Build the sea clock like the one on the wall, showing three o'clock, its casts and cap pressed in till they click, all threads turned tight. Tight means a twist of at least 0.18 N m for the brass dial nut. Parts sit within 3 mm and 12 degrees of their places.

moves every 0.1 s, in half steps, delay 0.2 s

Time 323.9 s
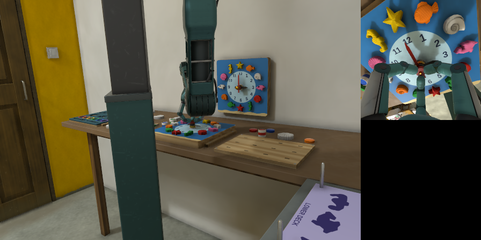C513 R508565528500600501490501400016t500484636i513508637m485509636e513530449

Ri494495496m506494495
R500502500i494495495m506494495
R500504500t500504498i496497497m504495497
Rt500501499i498499499m502498499
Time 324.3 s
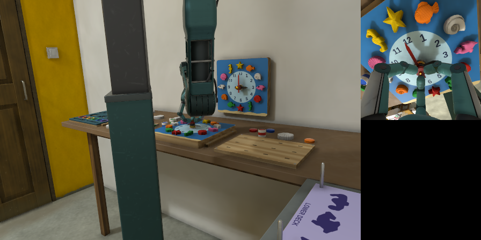C513 R508565528500600500491500400016t500484636i513508637m485509636e513530449

R500502500t500499500i501500500m499500500
Rt500498500i501501500m499501500
Rt500497500i502501500m498501500
Rt500495500i506503500m495503500
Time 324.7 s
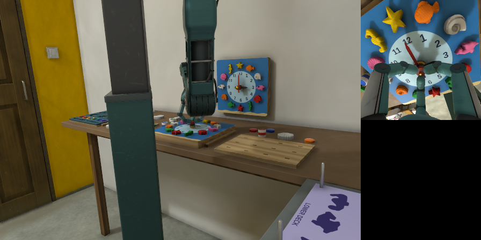C513 R508565528500600500491500400016t500484636i513508637m485509637e513530449

Rt500495500m497502500
hold
hold
hold
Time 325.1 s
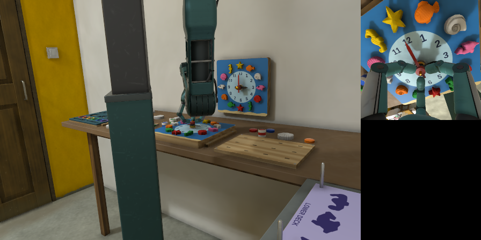C513 R508566528500600500491500400023t500480636i517510637m482510636e513530449

R500496500t500501500i499500500
R500476500500504500500
R500456500500510500500
R500446500500512500500
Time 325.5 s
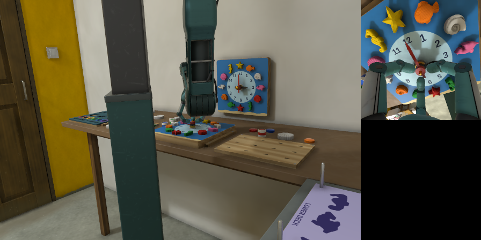C513 R508565528500600500490500400027t500478636i519511637m481511637e513530449

R500452498500512500500
R500470500
R502488500
hold
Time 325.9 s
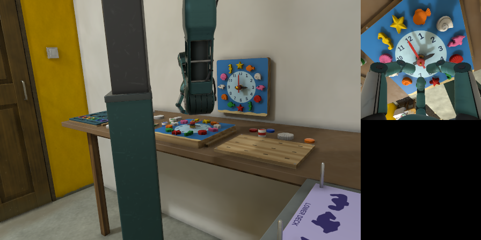C513 R508555528500600501482501402026t500479636i518511637m481511637e512529452

R500500500
hold
B496500495
B490500487
B482500477
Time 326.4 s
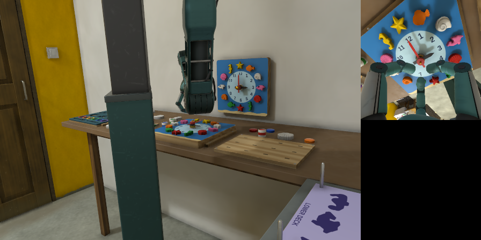C513 R508554528500600500482500402026t500479636i518511637m481511637e512529453

B475501468
R498500498500502500500 B468501458
B462502450
B456502443
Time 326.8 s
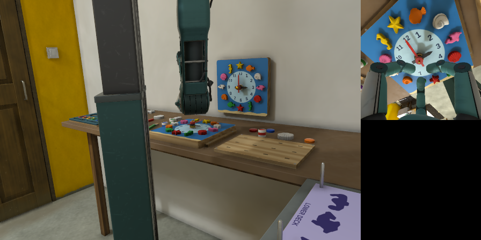C513 R508554527500600500477500403026t500479636i518511637m481511637e507529452

B450503436
B445503430
R498498500 B441504425
B438505421
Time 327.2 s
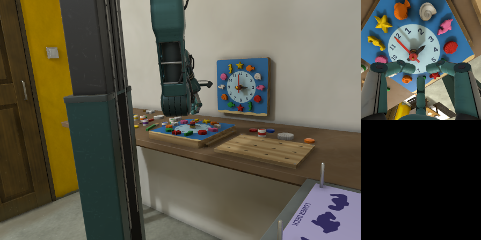C513 R505554522500600500461500408026t500479636i518511637m481511637e492529448

B436505418
B435505417
B434505416
B434506415
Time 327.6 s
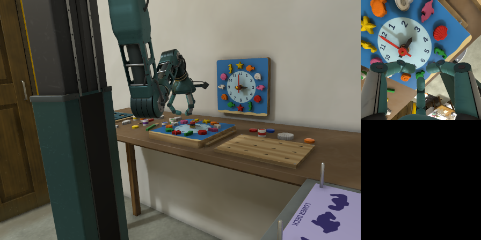C513 R499554516500600501441500420026t500479636i518511637m481511637e470529448

B435505417
B437505421
B440505425
B443505428
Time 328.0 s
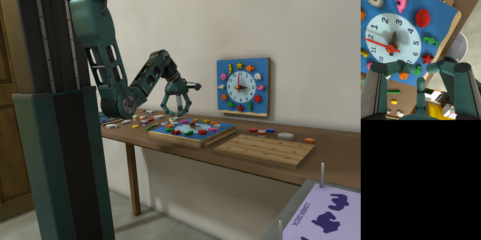C513 R492554512500600501423500437026t500479636i518511637m481511637e447529453

B447504434
B452503441
B458503448
B465502455
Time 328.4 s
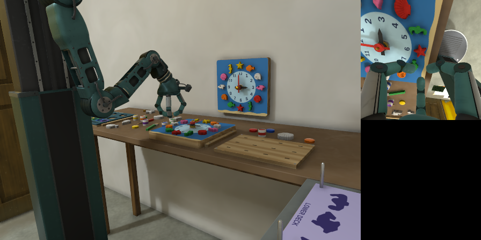C513 R485554510500600500411500455026t500479636i518511637m481511637e428529462

R502502500 B471502464
B478502474
B485501482
R500500500 B493501492
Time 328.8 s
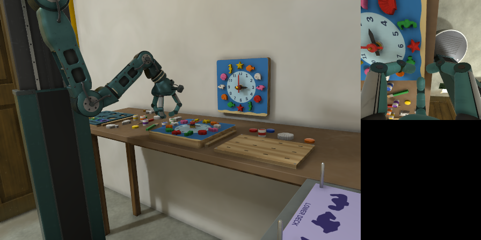C513 R480554510500600500406500467026t500479636i518511637m481511637e417529470

B496501500
B493501510
B484501521
B475500534
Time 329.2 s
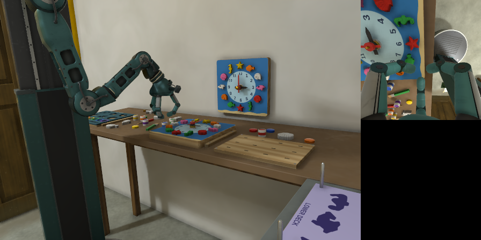C513 R478554511500600500405500470026t500479636i518511637m481511637e414529473

R495498509498498500500 B467500548
B461499560
B455498569
B449497577
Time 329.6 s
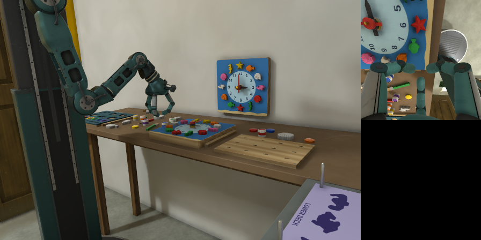C513 R470554524500600500407500463026t500479636i518511637m481511637e409529482

B445496583
B441495587
R494498503 B439494590
B437493590
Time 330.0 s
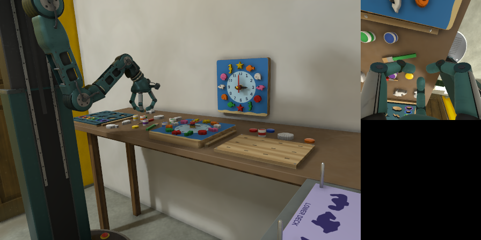C513 R447554555499600500416499446026t500479636i518511637m481511637e395529502

B436493590
B437493585
R500500498 B439494581
B442494576
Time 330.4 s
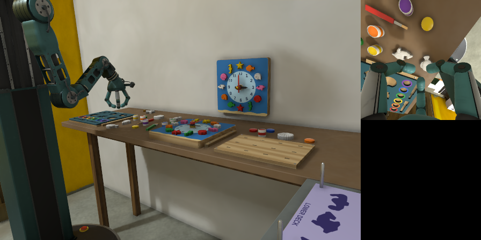C513 R409554587500600500432499426026t500479636i518511637m481511637e372529522

B446495570
B451495563
B457496554
B464496545
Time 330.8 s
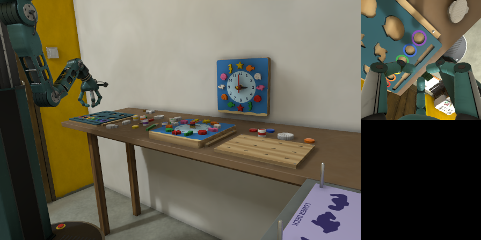C513 R367554607500600500451500413026t500479636i518511637m481511637e346529535

R504500497 B471497534
R506500497 B478498524
B486498514
B495498507
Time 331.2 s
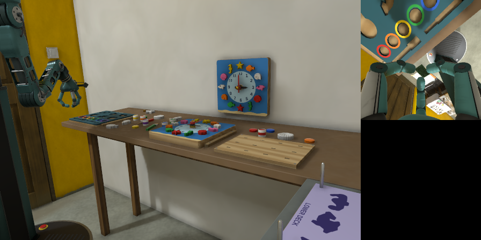C513 R338554615500600500464500407026t500479636i518511637m481511637e328529541

B505498508
B515498520
B526499539
B535500557
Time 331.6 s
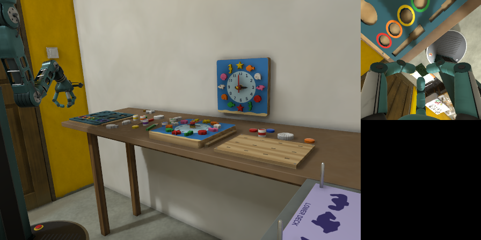C513 R333554615500600500466500406026t500479636i518511637m481511637e325529541

R502500502 B543502570
B550503579
B556504585
B560505588
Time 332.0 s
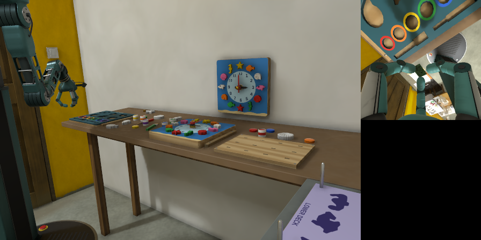C513 R337554618500600500477500403026t500479636i518511637m481511637e336529544

B561506591
B561506589
B558506583
B554506575
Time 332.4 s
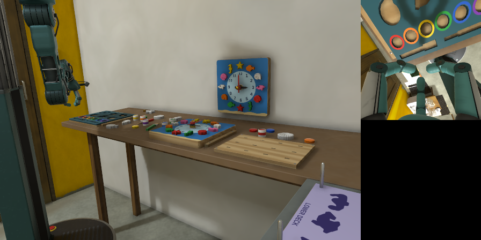C513 R339554624500600500499500400026t500479636i518511637m481511637e355529552

B548505566
B541504553
B531503540
B521503526
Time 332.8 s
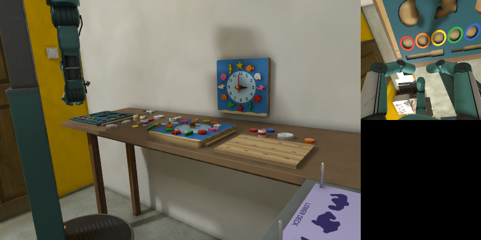C513 R339554631500600500521500402026t500479636i518511637m481511637e370529563

R498500498 B510503511
hold
hold
hold
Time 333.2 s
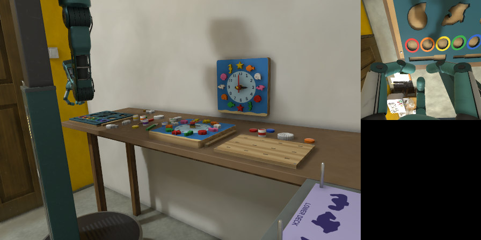C513 R339554634500600500529500404026t500479636i518511637m481511637e376529569

R502500500
hold
hold
hold
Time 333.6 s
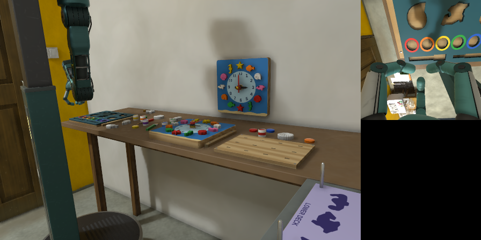C513 R339554633500600500529500404026t500479636i518511637m481511637e376529569

hold
B500500500
R500498500e497508505
Re493516509
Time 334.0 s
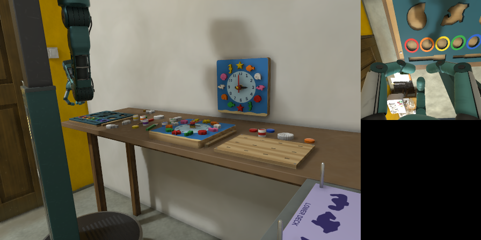C513 R339554633500600500529500404026t500479636i518511637m481511637e376529569

Re492524513
R500500500e492524513
Re492522511
R500500500
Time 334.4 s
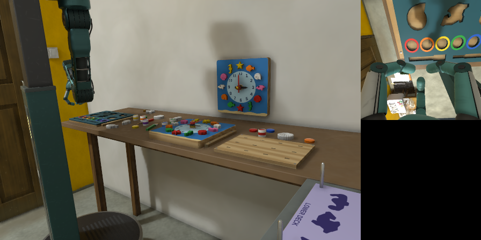C513 R339554634500600500529500404026t500479636i518511637m481511637e375532570

hold
hold
hold
hold
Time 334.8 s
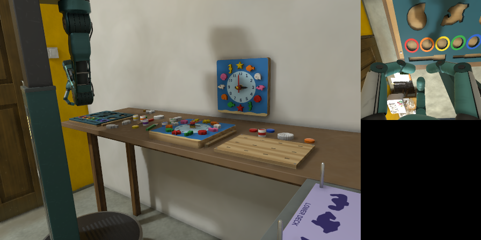C513 R339554634500600500529500404026t500479636i518511637m481511637e374534572

R519502507500512500500
R539504516500524500500
R552506525500532500500
R558506526500536500500
R561506527500540500500
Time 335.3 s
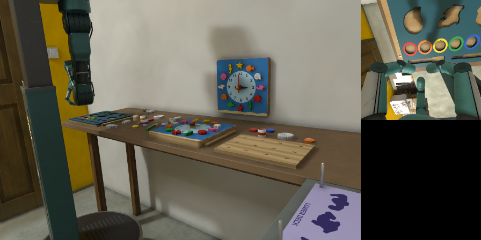C513 R343555635500600500521500402026t500479636i518511637m481511637e375535572

R561506527500540500500
R559506528500538498500
R561506527500538498500
R560506525502540498500
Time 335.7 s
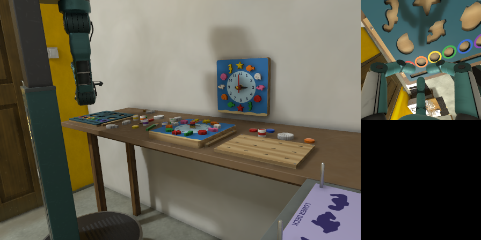C513 R355556641499600499494499400026t500479636i518511637m481511637e377534573

R560506525502540500500
R560506525500538500500
R561506527500538500500
R559506528500538498500
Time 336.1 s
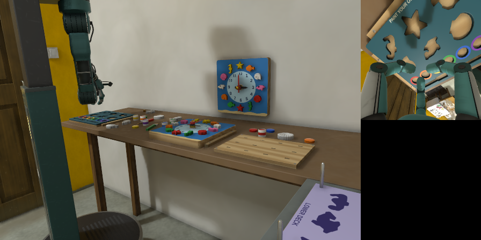C513 R368557646500600500466500406026t500479636i518511637m481511637e379534576

R561506527500538498500
R561504527500538498500
R561506527502540500500
R559506528502540500500
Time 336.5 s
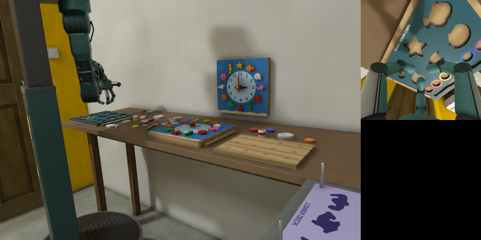C513 R380559652500600499442499419026t500479636i518511637m481511637e381533581

R560506525500538498500
R560504525500538498500
R561506527500538500500
R561506527500538500500
